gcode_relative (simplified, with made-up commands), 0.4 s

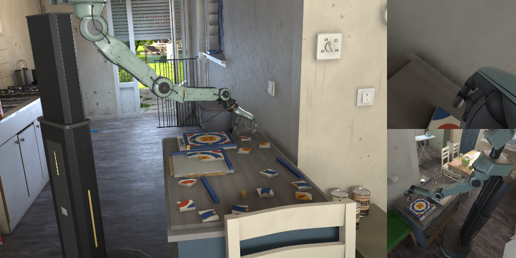R 741 -346 46, 0 0 -100, 73 -68 0, 37, tips 20 17 138, 20 95 139, 8 52 89, -14 49 80. Base. Camera -811 -1398 617, 70 65 -27, 67 -74 -5

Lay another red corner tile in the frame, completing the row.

G91 G1 X-1.3 Y-0.4 Z-24.6 A-0.2 B-0.1 C0.0 S31.7
M100 (thumb) 1.6 5.1 -7.0
M100 (index) 1.5 -4.6 -7.0
